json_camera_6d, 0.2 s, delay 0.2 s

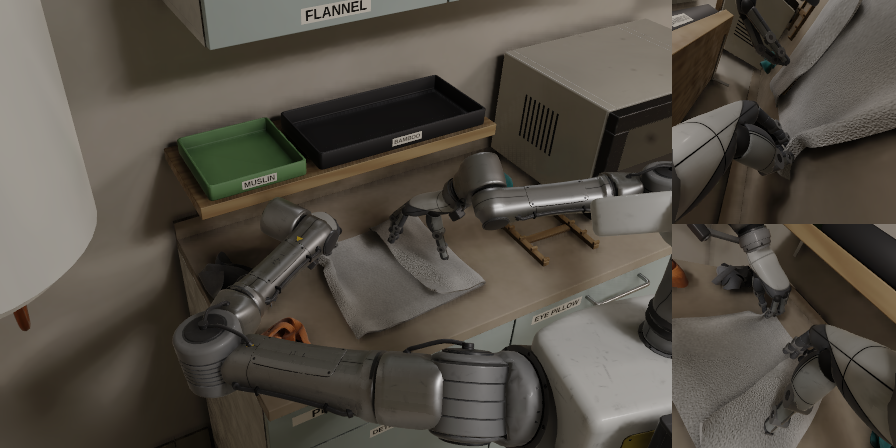R 174 46 1460, -3 82 58, -82 -35 45, 102, tips 9 -8 134, 25 110 135, 6 111 136, -12 111 132. L -41 67 1511, -17 55 82, -74 47 -47, 0, tips 18 -46 133, 25 -62 136, 7 -62 137, -11 -53 131. Base. Camera 996, -1 -80 -61
{"right": {"position": [0.174, 0.046, 1.460], "rotation": [-0.568, 0.464, -0.680, -0.823, -0.346, 0.451], "gripper": 0.102, "thumb": [0.009, -0.008, 0.134], "index": [0.025, 0.110, 0.135], "middle": [0.006, 0.111, 0.136], "ring": [-0.012, 0.111, 0.132]}, "left": {"position": [-0.041, 0.067, 1.511], "rotation": [0.646, 0.690, -0.327, -0.744, 0.473, -0.472], "gripper": 0.000, "thumb": [0.018, -0.046, 0.133], "index": [0.025, -0.062, 0.136], "middle": [0.007, -0.062, 0.137], "ring": [-0.011, -0.053, 0.131]}, "base": [0.000, 0.000, 0.000]}

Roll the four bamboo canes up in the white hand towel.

{"right": {"position": [0.146, 0.069, 1.435], "rotation": [-0.381, 0.535, -0.754, -0.924, -0.220, 0.312], "gripper": 0.095, "thumb": [0.008, -0.002, 0.135], "index": [0.025, 0.105, 0.137], "middle": [0.006, 0.107, 0.136], "ring": [-0.012, 0.108, 0.132]}, "left": {"position": [-0.041, 0.067, 1.511], "rotation": [0.646, 0.690, -0.327, -0.744, 0.473, -0.472], "gripper": 0.000, "thumb": [0.019, -0.061, 0.127], "index": [0.023, -0.049, 0.131], "middle": [0.006, -0.053, 0.133], "ring": [-0.011, -0.054, 0.131]}, "base": [0.000, 0.000, 0.000]}
